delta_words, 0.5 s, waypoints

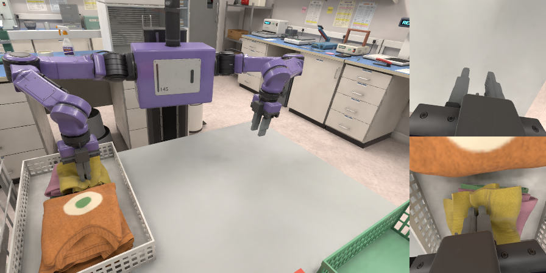R -336 475 543, -4 100 0, -82 -4 -57, 5. L 217 402 746, -8 100 4, -49 -7 87, 30. Base. Camera 1319, 3 51 86, 100 -5 0

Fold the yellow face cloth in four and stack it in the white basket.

R up 8 near 2 tipaway 0 open 23 L left 1 up 1 near 1 B500500500
